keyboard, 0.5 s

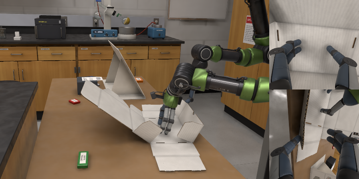R 204 385 1131, -64 69 -34, -61 -72 -32, 70, tips 0 -44 145, 12 43 147, -12 43 147. L 121 442 971, -24 97 -5, -7 3 100, 69, tips 0 44 146, 12 -43 147, -12 -43 147. Base. Camera 464, 1 29 96, 100 -3 0

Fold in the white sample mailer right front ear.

R> a25 r3 s43 k8 q31 j7 x1 thumb 0 1 0 L> z2 thumb 0 1 -1
